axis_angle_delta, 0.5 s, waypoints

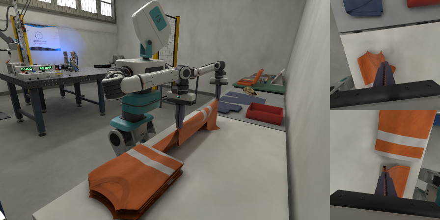R 451 -225 994, 3 0 -100, -100 4 -3, 4. L 474 405 994, 9 0 -100, 100 -4 9, 4. Base. Camera 772 -935 1349, -47 82 -34, 86 51 5

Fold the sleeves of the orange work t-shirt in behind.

right position: -4.5 0.2 3.8; rotation: -0.11 -0.99 -0.06 1.2; gripper: 0.6
left position: -4.5 0.2 3.8; rotation: -0.06 -1.00 -0.01 2.9; gripper: 0.0
